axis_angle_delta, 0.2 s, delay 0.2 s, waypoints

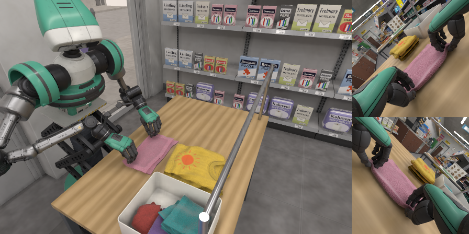R 433 -121 25, 14 4 -99, 94 30 14, 9, tips 15 36 124, 21 60 125, 4 61 125, -13 60 122, -28 61 110. L 428 54 29, 12 -4 -99, -94 31 -13, 7, tips 15 -38 124, 21 -60 125, 4 -59 125, -12 -59 121, -28 -61 109. Base. Camera 931 -614 666, -40 74 -55, 89 46 -2

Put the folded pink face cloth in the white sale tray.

right position: 0.1 0.0 0.0; rotation: -0.27 0.96 0.00 1.4; gripper: 2.6; thumb: -0.1 -1.2 0.1; index: 0.0 0.9 0.1; middle: 0.0 0.9 0.1; ring: 0.0 1.0 0.0; little: 0.0 1.1 0.0
left rotation: 0.05 1.00 0.00 1.1; gripper: 2.3; thumb: -0.1 1.2 0.1; index: 0.0 -0.9 0.1; middle: 0.0 -0.9 0.0; ring: 0.0 -1.0 0.0; little: 0.0 -1.0 0.0
base: 0.0 -0.1 0.0
